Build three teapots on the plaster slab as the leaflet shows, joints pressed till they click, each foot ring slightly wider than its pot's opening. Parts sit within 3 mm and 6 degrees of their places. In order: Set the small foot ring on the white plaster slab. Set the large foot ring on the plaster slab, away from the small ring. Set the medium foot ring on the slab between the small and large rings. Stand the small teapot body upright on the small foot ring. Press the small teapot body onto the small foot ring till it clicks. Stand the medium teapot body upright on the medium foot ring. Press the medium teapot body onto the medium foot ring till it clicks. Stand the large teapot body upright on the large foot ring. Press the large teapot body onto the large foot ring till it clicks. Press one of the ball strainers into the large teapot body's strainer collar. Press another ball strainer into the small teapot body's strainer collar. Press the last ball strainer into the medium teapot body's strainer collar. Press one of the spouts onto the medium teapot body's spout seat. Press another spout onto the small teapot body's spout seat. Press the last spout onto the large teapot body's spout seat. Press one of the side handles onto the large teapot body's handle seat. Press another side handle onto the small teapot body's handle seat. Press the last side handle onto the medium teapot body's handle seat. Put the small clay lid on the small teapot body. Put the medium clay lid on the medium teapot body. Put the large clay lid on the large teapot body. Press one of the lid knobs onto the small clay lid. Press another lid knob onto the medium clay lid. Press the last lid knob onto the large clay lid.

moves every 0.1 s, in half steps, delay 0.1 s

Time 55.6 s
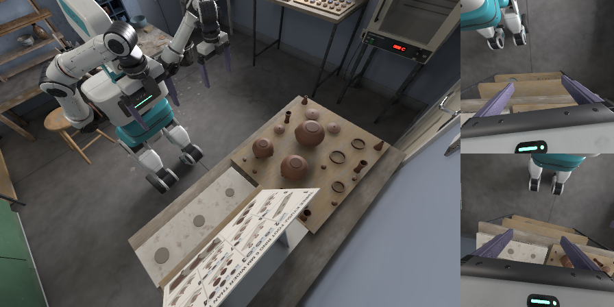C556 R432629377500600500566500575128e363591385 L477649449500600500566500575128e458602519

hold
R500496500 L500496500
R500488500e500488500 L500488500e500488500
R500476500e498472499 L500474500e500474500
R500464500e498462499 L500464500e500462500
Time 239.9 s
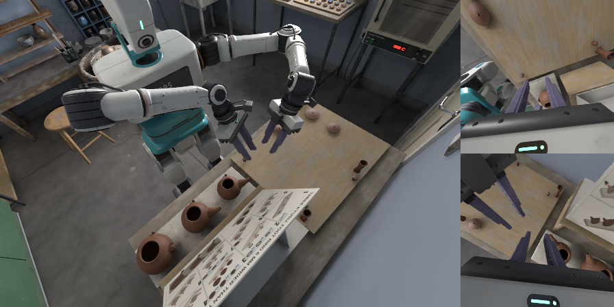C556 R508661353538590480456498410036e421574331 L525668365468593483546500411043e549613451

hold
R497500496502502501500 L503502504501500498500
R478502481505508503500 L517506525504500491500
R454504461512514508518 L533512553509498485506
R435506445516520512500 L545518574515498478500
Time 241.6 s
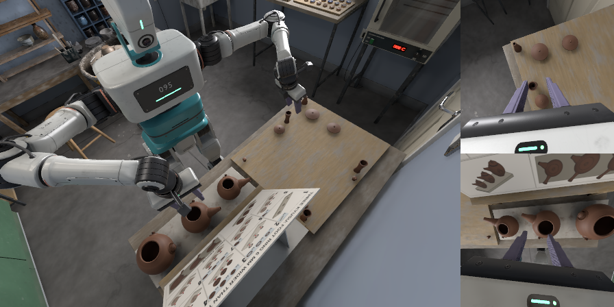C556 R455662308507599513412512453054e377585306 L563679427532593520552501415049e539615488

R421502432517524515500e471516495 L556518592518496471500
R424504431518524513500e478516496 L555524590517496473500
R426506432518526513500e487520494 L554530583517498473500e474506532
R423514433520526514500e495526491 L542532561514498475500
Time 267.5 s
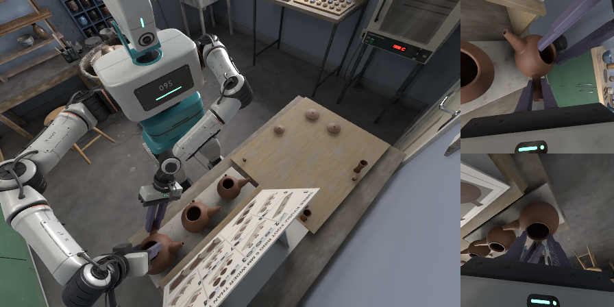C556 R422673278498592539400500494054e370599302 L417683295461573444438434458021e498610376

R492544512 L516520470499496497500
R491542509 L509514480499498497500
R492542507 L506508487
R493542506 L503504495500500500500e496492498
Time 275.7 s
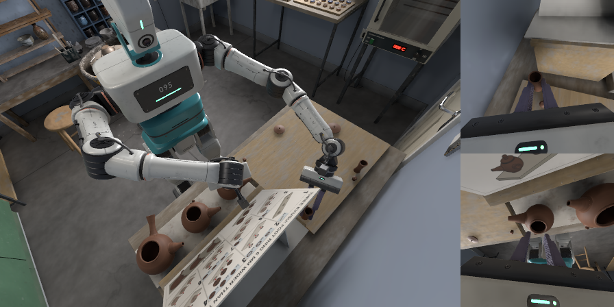C556 R484674337487590540405500468036e419598316 L554696305469571437411500545021e537630410

L492442507488514488500
L481420518483520483500
L465416528480522482500e539456578
L453422540481524480500
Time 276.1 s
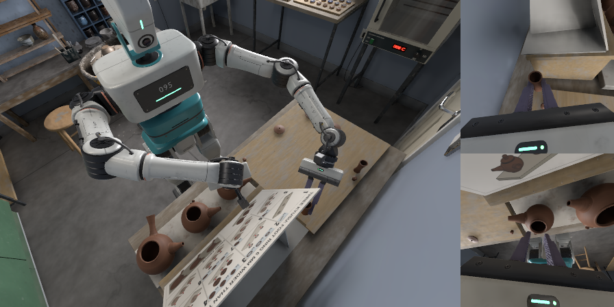C556 R484674337487590540405500468036e419598316 L552685306469569434415511552021e542625418

L441432550481526480500
L435442554480526482500
L430450556480524482500
L426460560480526482500
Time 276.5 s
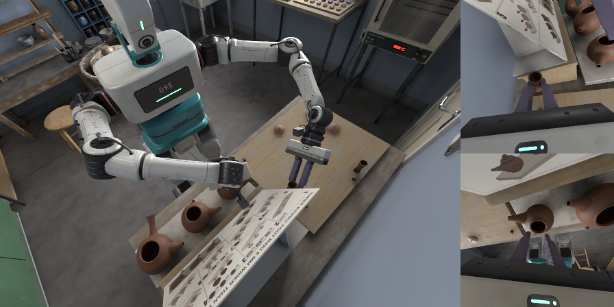C556 R483674337487590541405500468036e419598316 L539669318467563429431535563021e549617437

L423466561480526482500
L421474560480526482500
L418480561481526480500e499494564
L418488563481524480500
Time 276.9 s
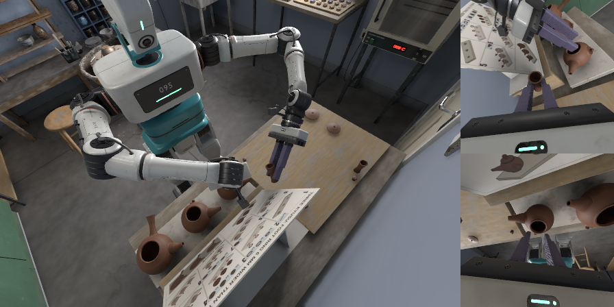C556 R484674337487590541405500468036e419598316 L522662331463557426450555567021e549616454

R500502500 L418494561481524480500
R500512500497500501500 L417502560480526482500
R501522498 L417506559480526482500
R501522498 L417514556481524480500
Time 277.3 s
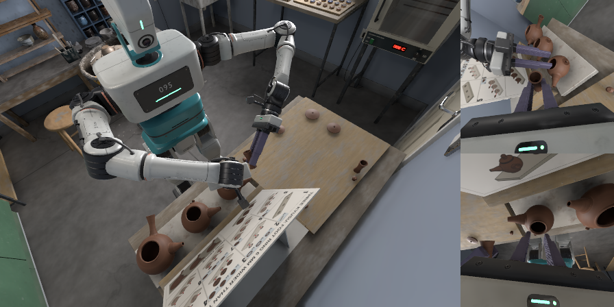C556 R484676337486591540405500468036e419598316 L504661344458551425471571564021e548617467

R501516498 L416524553481524480500
R500512500 L419538546482524481500
R500512500 L425552533481524480500e501514494
R500512500 L439570513481524480500e508518468
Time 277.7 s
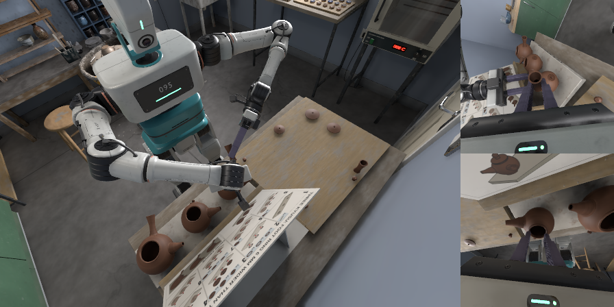C556 R484679337486591540405500468036e420600316 L486667355453547425494583556021e545619474

R500516500 L457578493482522483500
L478570481485518484500
R500516500 L494552480490514489500
L504526486494508493500
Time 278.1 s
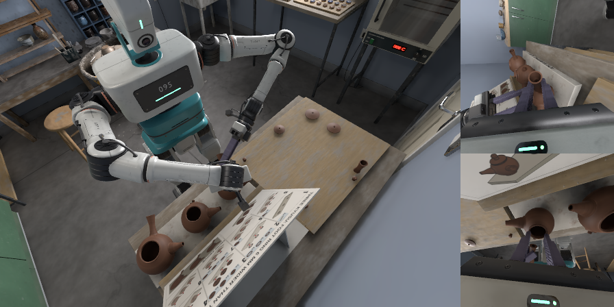C556 R484679336487591540405500468036e420600316 L478682354447544427513589544021e547625465

L505508494
hold
hold
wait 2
R497522501 L504502495
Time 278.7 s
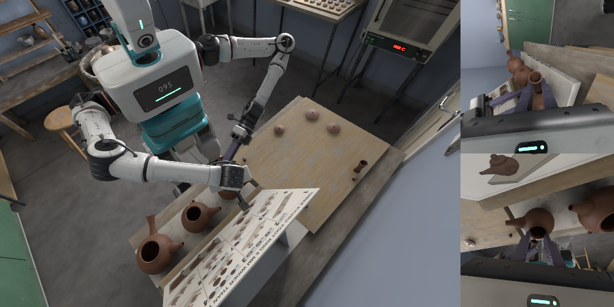C556 R484679336487591540405500468036e420601316 L478684352447543428516589542021e547627463

R495528502499500502500 L507504490
R495534502 L506506487
R493538501498500504500 L506506487
R493538501 L506504492
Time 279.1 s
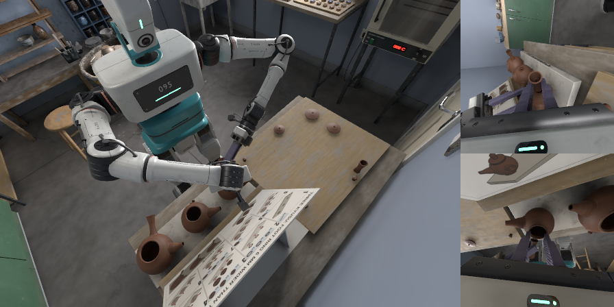C556 R484679337487591540405500469035e420601316 L479685351446544428516589542021e547628462

hold
L502502496
L500502496
L502504492
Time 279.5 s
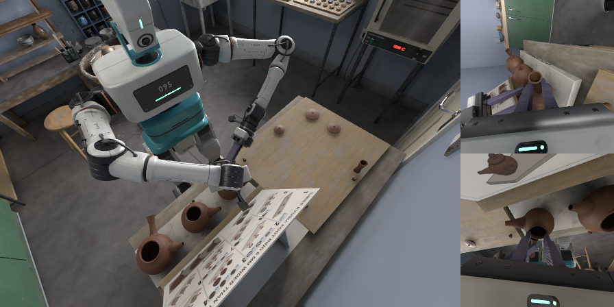C556 R484680337487591539405500469035e420601316 L479685350447543428516589542021e547629461

R492538503 L505504489
L504504491
hold
L504502495
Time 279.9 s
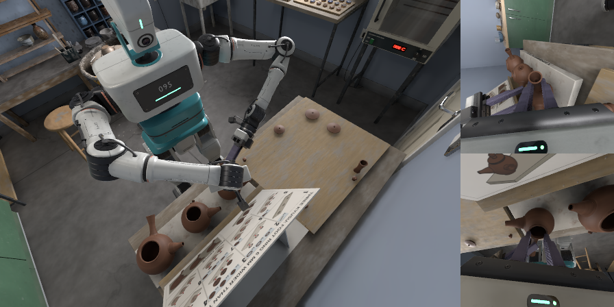C556 R484680337487591539405500469035e420601316 L479686349446543428516589542021e547630460

hold
hold
R493538506 L506504487500498500500e504490486
R492538507 L507506479e506486474
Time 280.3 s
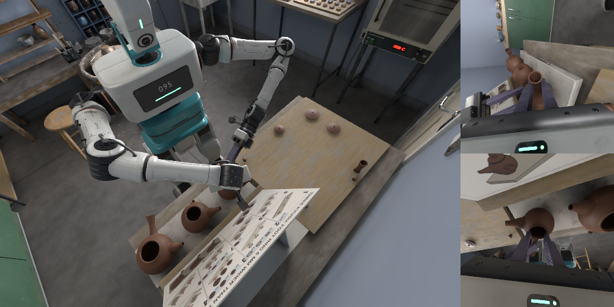C556 R484680337487591539405500469035e420601316 L479686349446543428516589542021e547630460

R493540510501498503500 L509510471498496499500e505492471
R493540510 L512512466e503498470
L513512467499496497500e503496470
Re508512502
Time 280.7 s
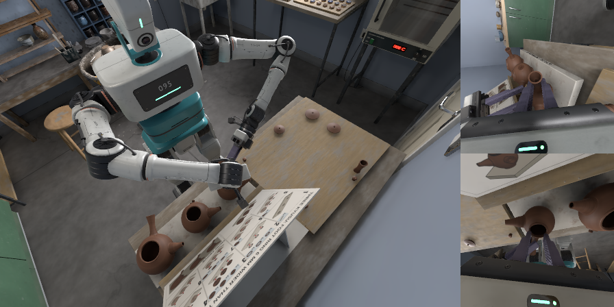C556 R483679338487591539405500469033e420600316 L479686349447543427515589542021e548627458

hold
hold
R496540503 L509508476
R496540498 L506506483500498500500
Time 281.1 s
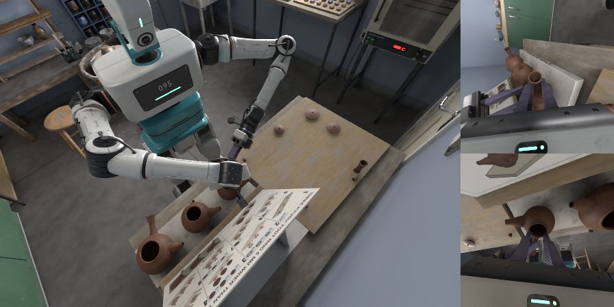C556 R483679338487591538405500469033e420600316 L479686348447544427516589542021e548627457

R496540498 L502502490
R494538499500500504500 L502500496500500500500
R494538499 L500500500
L501498503
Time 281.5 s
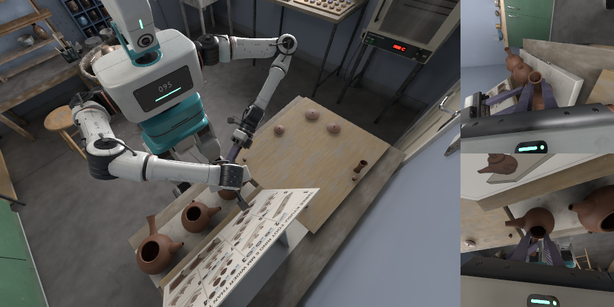C556 R484680336487591539405500469035e420600316 L479686348448544427516589542021e549625457

hold
hold
R495520502499498502500
R499506502500500500500 L500500500502500501500
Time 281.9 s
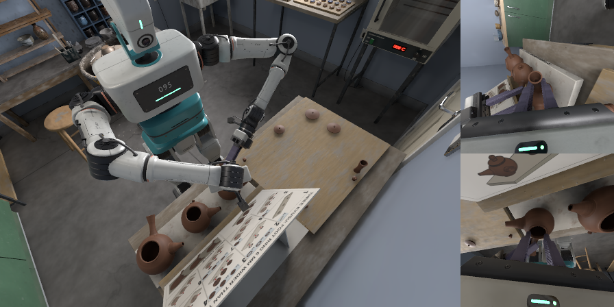C556 R484680336487591539405500469035e420600316 L479686349448544427516589542021e549625457

R499504502 L503500499502502501500
R501504503500504500500 L504500502e497514512
L504500502500502500500e497508505
hold
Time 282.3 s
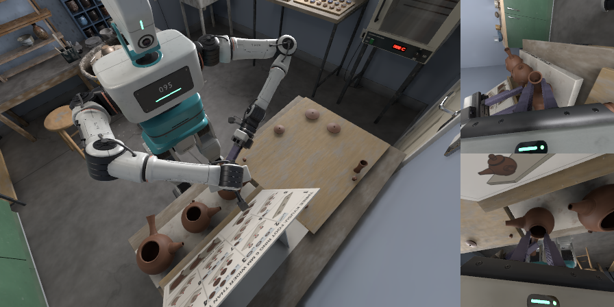C556 R484679337487591540404500470036e420600316 L479686349447544428516589543021e548627458

hold
hold
hold
L502500501500500500520
hold
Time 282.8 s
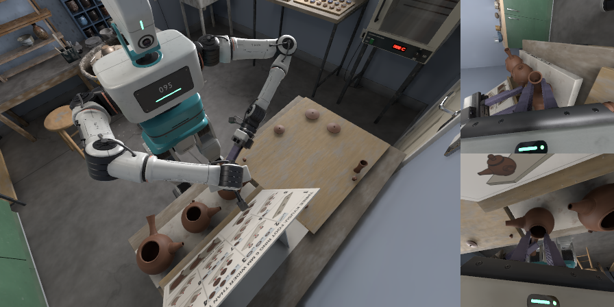C556 R484679337488591540404500470036e420600316 L479686349446545428517589543021e548627458

hold
hold
hold
hold
